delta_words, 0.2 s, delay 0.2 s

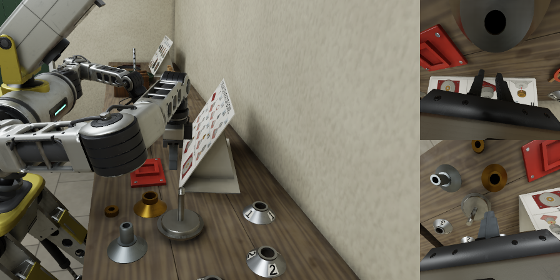R -70 403 732, 0 100 -1, -7 1 100, 0. L -174 485 1118, 41 90 -11, 27 0 96, 26. Base. Camera 561, 3 41 91, 100 -6 0

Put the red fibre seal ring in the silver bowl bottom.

R right 4 up 3 near 9 tipaway 0 open 15 L right 0 B500500500
